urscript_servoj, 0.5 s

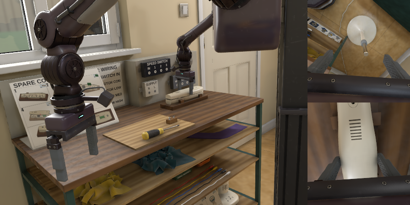R joints 79 80 -113 76 -54 5 28, 392 -573 821, 4 -2 -100, 87 -50 5, 78. L joints -34 102 9 101 -63 5 107, 381 481 913, 0 0 -100, 0 100 0, 110. Torso joints 778. Base. Camera 17 939 1182, 34 -90 -26, -94 -33 -8
servoj([1.3869, 1.3884, -1.9747, 1.3183, -0.9477, 0.0873, 0.4959]) # right
rq_move(73) # right
servoj([-0.5945, 1.7869, 0.1603, 1.7615, -1.1012, 0.0951, 1.8657]) # left
rq_move(0) # left
set_torso([0.778])
set_base([0.000, 0.000, 0.0000])

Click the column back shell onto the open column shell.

servoj([1.3814, 1.3431, -1.9760, 1.2556, -0.9716, 0.1187, 0.4864]) # right
rq_move(96) # right
servoj([-0.5967, 1.7890, 0.1618, 1.7610, -1.1003, 0.0964, 1.8669]) # left
set_base([0.000, 0.000, -0.0001])
